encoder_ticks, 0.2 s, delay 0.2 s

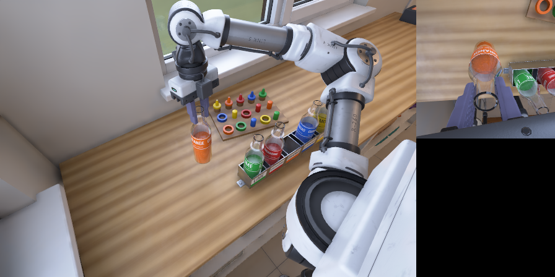R joints 72 108 -65 114 -58 106 -126, 604 -65 278, -8 2 -100, -5 -100 -1, 28. Torso joints 592. Base. Camera 288 197 661, 48 -44 -76, -71 -70 -4
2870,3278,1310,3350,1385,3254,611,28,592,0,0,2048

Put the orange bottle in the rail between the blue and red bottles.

3054,3281,1314,3358,1377,3263,447,0,593,0,0,2048
